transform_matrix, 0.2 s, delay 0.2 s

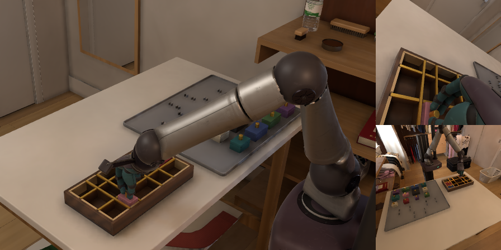R 513 208 70, -1 -2 -100, 86 -51 0, 9, tips 15 35 125, 23 59 125, 6 59 125, -10 41 59, -22 41 53. Base. Camera -55 990 880, 39 -75 -53, -87 -50 6
matrix: 0.508 0.861 -0.008 0.513 0.861 -0.508 -0.023 0.208 -0.024 0.004 -1.000 0.070; gripper: 0.009; thumb: 0.015 0.035 0.125; index: 0.023 0.059 0.125; middle: 0.006 0.059 0.125; ring: -0.010 0.041 0.059; little: -0.022 0.041 0.053
base: 0.000 0.000 0.000

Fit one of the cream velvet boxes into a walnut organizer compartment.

matrix: 0.642 0.766 -0.008 0.504 0.766 -0.642 -0.017 0.109 -0.018 0.005 -1.000 0.101; gripper: 0.026; thumb: 0.015 0.026 0.125; index: 0.023 0.068 0.125; middle: 0.006 0.068 0.125; ring: -0.010 0.041 0.063; little: -0.022 0.040 0.057
